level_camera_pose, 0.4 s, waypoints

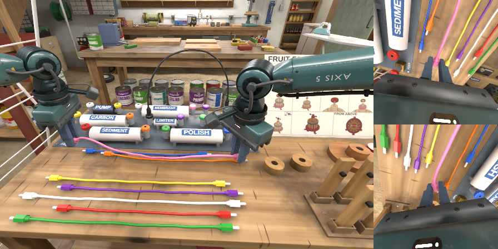R 134 316 337, 2 100 8, -52 -6 85, 15. L -319 301 385, -4 100 3, 4 3 -100, 16. Base. Head 2 33. Camera 402, 0 55 84, 100 0 0
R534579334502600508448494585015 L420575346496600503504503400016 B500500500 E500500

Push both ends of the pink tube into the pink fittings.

R535570339478596519485477596000 L433566355524594525537514408000
